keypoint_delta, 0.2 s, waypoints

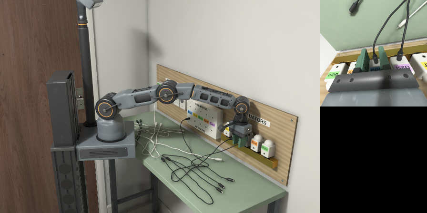R 369 686 1349, 2 100 2, -52 0 86, 27. Base. Camera 837, 0 35 94, 100 0 0

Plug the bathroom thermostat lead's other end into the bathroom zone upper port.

R490486494 B500500500
